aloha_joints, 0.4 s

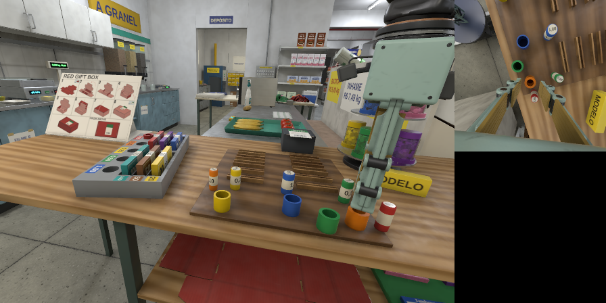R joints 52 44 90 0 46 61, 562 -671 88, 0 0 -100, 92 -39 0, 52. Torso joints 149. Camera 189 -479 275, 92 17 -34, 20 -98 4
[0.901, 0.774, 1.565, 0.000, 0.801, 1.071, 0.29, 0.149]

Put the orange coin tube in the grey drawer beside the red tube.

[0.901, 0.803, 1.580, 0.000, 0.755, 1.071, 0.29, 0.149]
